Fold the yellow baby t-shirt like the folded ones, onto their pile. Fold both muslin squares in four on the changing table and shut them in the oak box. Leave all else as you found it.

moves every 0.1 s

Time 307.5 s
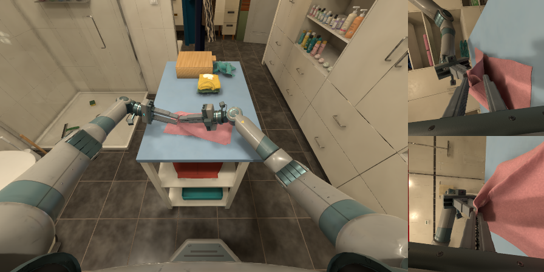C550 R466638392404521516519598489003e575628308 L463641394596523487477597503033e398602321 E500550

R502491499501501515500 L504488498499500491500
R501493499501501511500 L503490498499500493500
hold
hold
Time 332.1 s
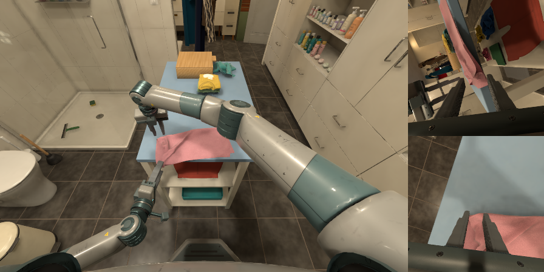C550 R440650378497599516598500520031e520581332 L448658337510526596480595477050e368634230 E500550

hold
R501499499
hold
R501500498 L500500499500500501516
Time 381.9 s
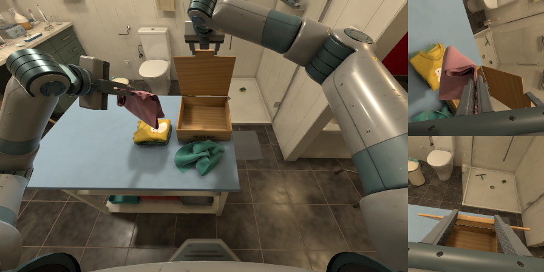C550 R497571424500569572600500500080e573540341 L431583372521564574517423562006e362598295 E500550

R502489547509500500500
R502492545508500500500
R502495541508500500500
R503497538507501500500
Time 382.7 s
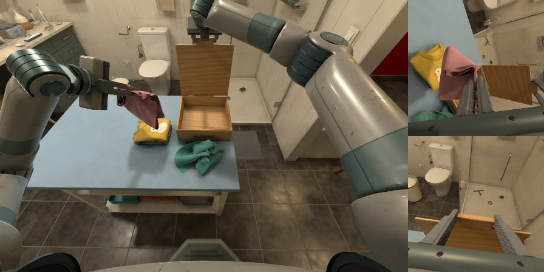C550 R497568449500558582600500500080e563542342 L431583372521564574517423562006e362598295 E500550

hold
hold
R502500507502500500500
R502501516503500500500
R502503523504500500500
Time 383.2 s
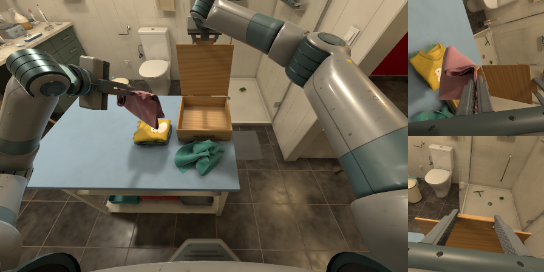C550 R497568452500557582600500500080e561543342 L431583372521564574517423562006e362598295 E500550

R502503523504500500500
R502503516
hold
hold
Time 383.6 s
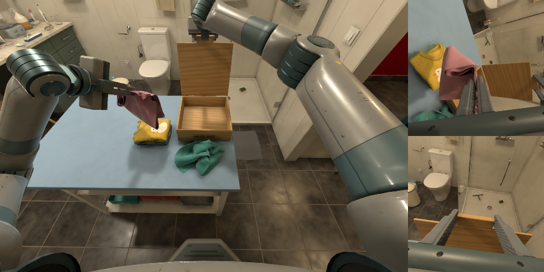C550 R497569459500554584600500500080e557544342 L431584372521564574517423562006e362598295 E500550

hold
hold
hold
hold
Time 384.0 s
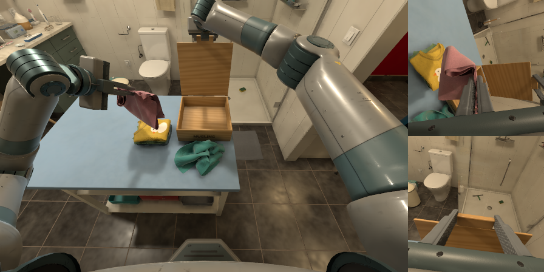C550 R497569459500554584600500500080e557544342 L431583372521564574517423562006e362598295 E500550

hold
hold
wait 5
R502501505502500500500
R502503511504500500500
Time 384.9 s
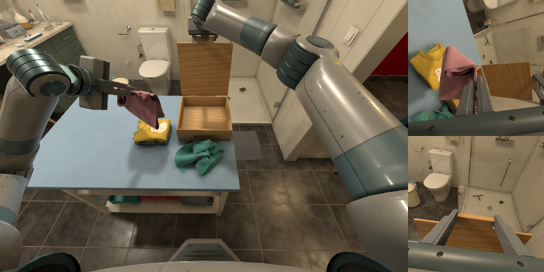C550 R497569460500553585600500500080e557544342 L431583372521564574517423562006e362598295 E500550

R502504516505500500500
R502505517
R502504512502500500500
hold
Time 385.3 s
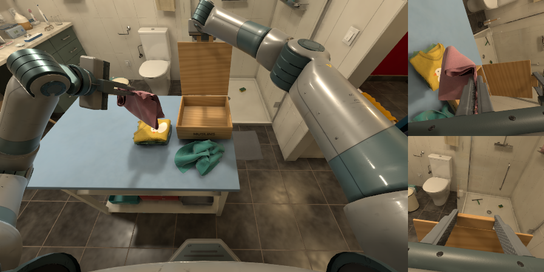C550 R497570465500550587600500500080e553546343 L431583372521564574517423562006e362598295 E500550

hold
R502502500
hold
hold
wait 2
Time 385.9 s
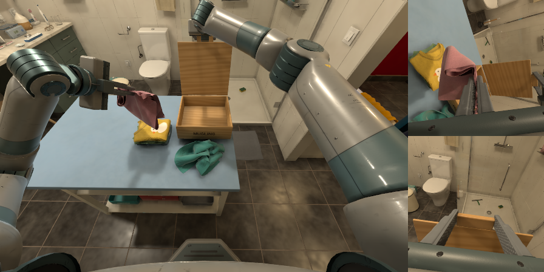C550 R497570465500550587600500500080e553546343 L431583372521564574517423562006e362598295 E500550

R501500494499500500500
R501499488498500500500
R501498483497500500500
R501497482496500500500
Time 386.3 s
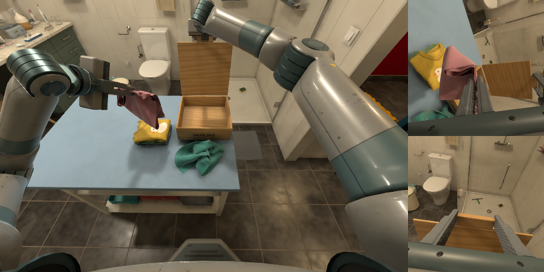C550 R497569461500551586600500500080e555545343 L431583372521564574517423562006e362598295 E500550

R502498487
hold
hold
hold
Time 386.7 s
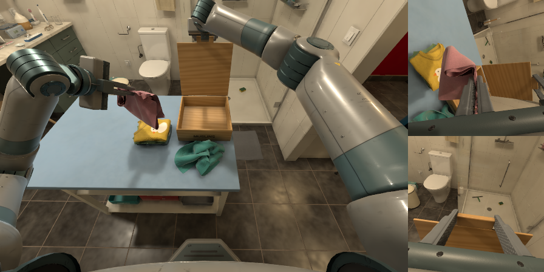C550 R497569459500553585600500500080e558545342 L431584372521564574517423562006e362598295 E500550

hold
hold
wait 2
R501500499500500500524
hold
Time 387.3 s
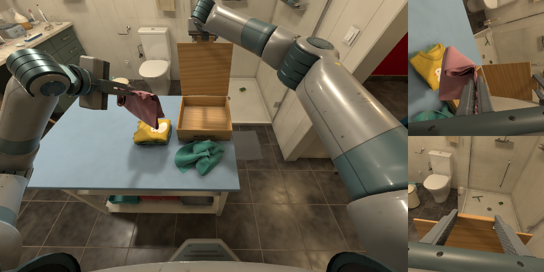C550 R497569459501553585600500499098e558545342 L431583372521564574517423562006e362598295 E500550

hold
hold
R501498497
R501492489e503494500
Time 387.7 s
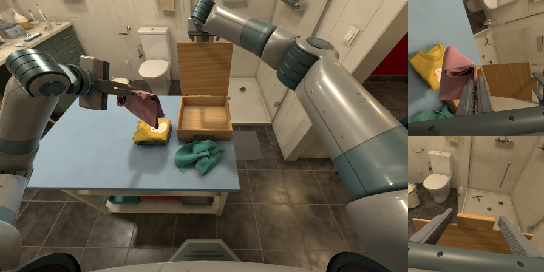C550 R497569459500553585600500500104e557545342 L431583372521564574517423562006e362598295 E500550

R501485478
R501479468
R501477463
R502481470
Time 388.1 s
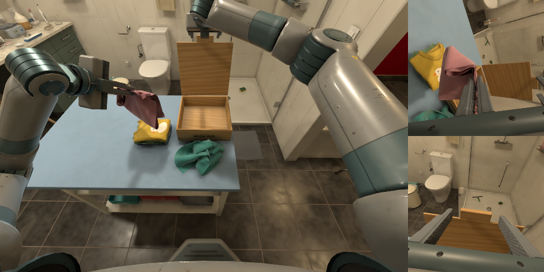C550 R497564451500552585600500500104e564541342 L431583372521564574517423562006e362598295 E500550

R501489482
hold
hold
hold
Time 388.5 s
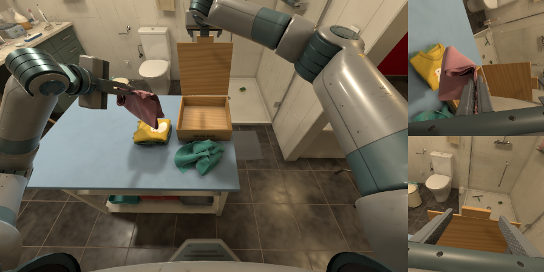C550 R497561447500553585600500500104e566539341 L431583372521564574517423562006e362598295 E500550

hold
hold
R502498498
R503498498
hold
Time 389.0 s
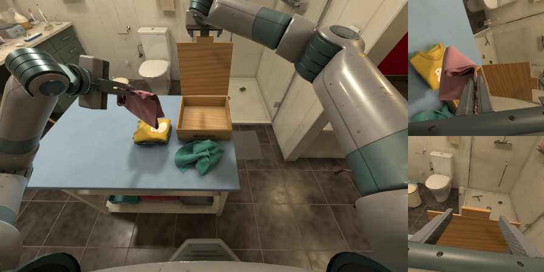C550 R497561447500553585600500500104e566539341 L431583372521564574517423562006e362598295 E500550

hold
hold
hold
hold
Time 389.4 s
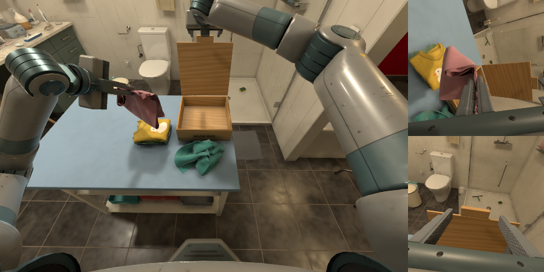C550 R497561447500553585600500500104e566539341 L431583372521564574517423562006e362598295 E500550

hold
hold
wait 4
R502499496 L502499499
R510502489499499500500 L507499501500499500500
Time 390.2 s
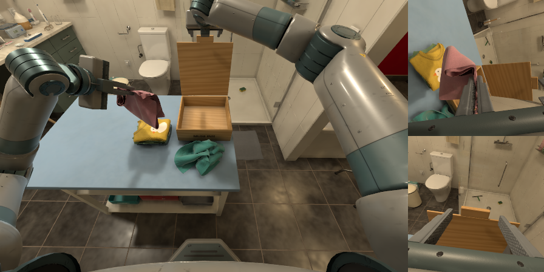C550 R497561446500553585600500500104e567539341 L431583372521564574517423562006e362598295 E500550

R518505480498497500500 L513498504
R526508474498496500500 L518497506499498500500
R528509471498496500500 L520497507
R528510470497496500500 L520498507499498501500e514493518
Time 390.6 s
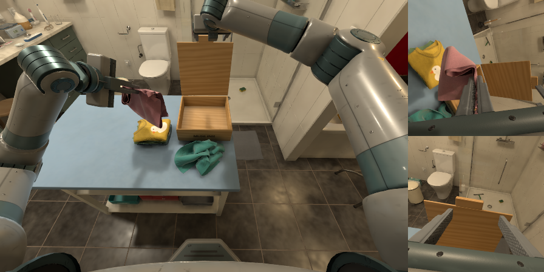C550 R503563441498554584600500503104e578541340 L435583374520565574516424563006e367597300 E500550

R527509470497496500500 L518498507500498501500e508488515
R526509470497495500500 L517498506500498500500e509487515
R527509470498495500500 L518498506499498500500
R527509471497495500500 L519497507
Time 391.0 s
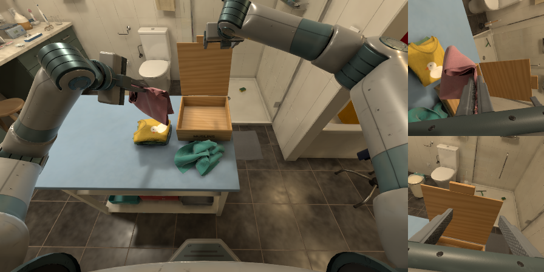C550 R513567430493556582600500509104e593543336 L441583377518565574515424563006e370594306 E500550

R528509471497496500500 L520497507499498500500e515491518
R528509471497496500500 L519497507e510487515
R527510470497496500500 L518498506500498500500e510488514
R526509470498496499500 L518498506500498500500e512492514
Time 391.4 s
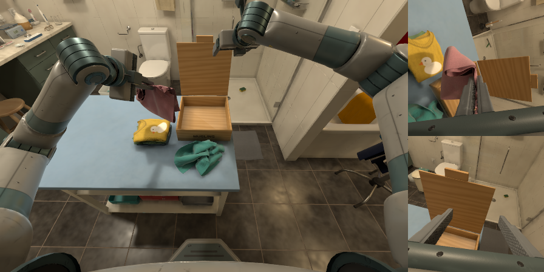C550 R522570420489559580599500514104e605545331 L447583379516566573514425565006e373591311 E500550

R525509471498496499500 L518498507499498500500e513490515
R524510472498495500500 L520499509499498500500e511487515
R523511472497495500500 L520499511499498500500e515488516
R521513473498495500500 L523501513499498500500e521493517
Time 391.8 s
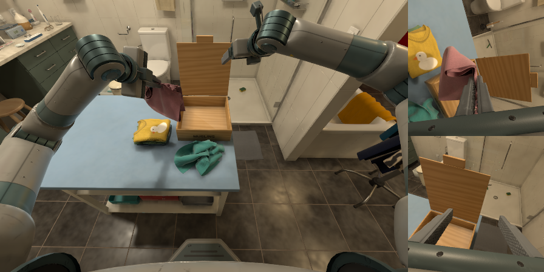C550 R530574411485560578598500519104e617547324 L454583383514567573512426566006e378587317 E500550

R518514474498494500500 L524502516498497500500
R516516475499494500500 L526503519498497500500
R514516476499493500500 L527504521498496500500
R513516477499493499500 L528505522498496500500
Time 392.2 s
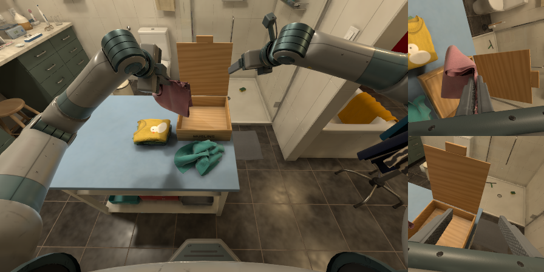C550 R535579404480562576597500525104e626550317 L461584388512568572511427568006e387586323 E500550

R513517477499493499500e522507480 L528505522499496500500
R513517477499493499500e523506478 L528505522499496500500
R512517476499493500500 L528505522499497500500
R512517476499493500500 L528505523498497500500
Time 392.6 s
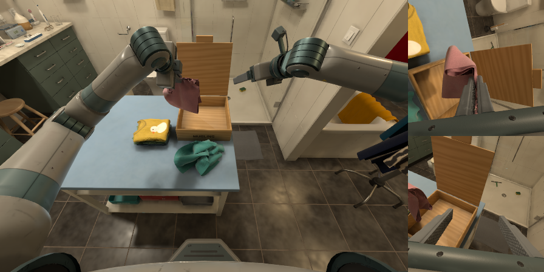C550 R540585395474562574594499534104e634553309 L472586397508570571507429570006e399585329 E500550

R511518476499494500500 L528505523498497500500
R512518477499494500500 L528505523498496500500
R512518477499494500500 L528505523498496500500
R512518476499493500500 L528505523498496500500
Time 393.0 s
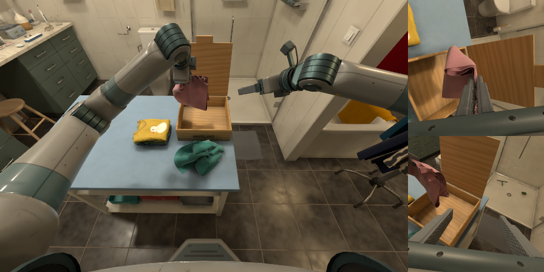C550 R544591388470563571592500539104e641556301 L480588405505572569505431572006e410583333 E500550

R511517476499493499500 L529504523499496500500
R511517476499493499500 L528505522499496500500
R510515478499494500500 L526505521499497500500
R507511484499495500500 L518503514499498500500
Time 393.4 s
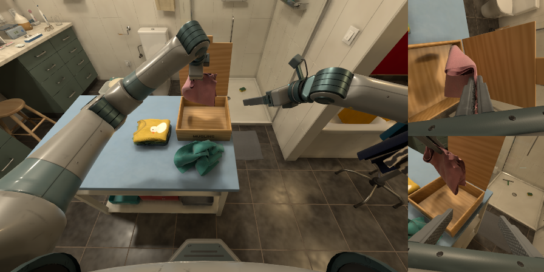C550 R549598380464564568588500547104e647558292 L491591414501574567502433574006e422580337 E500550

L509501507
R499501497500499500500
hold
R499499499
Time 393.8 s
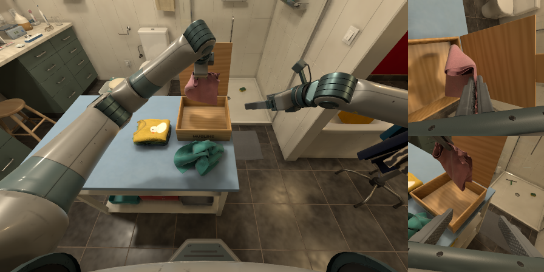C550 R550600378462564567587500549104e648559290 L494591416501574567501433574006e425579337 E500550

hold
hold
R499499499
hold
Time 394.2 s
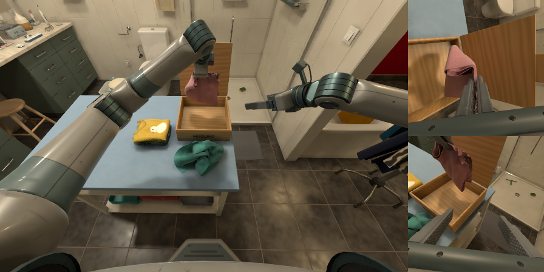C550 R550600378462564567587500549104e648559290 L494591416501574567501433574006e425579337 E500550

R497499499
hold
hold
R499499499
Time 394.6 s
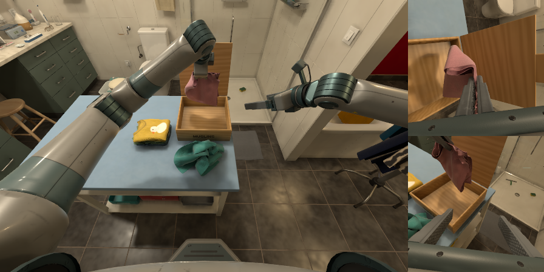C550 R550600378462564567587500549104e648559290 L494591416501574567501433574006e425579337 E500550

hold
hold
hold
hold
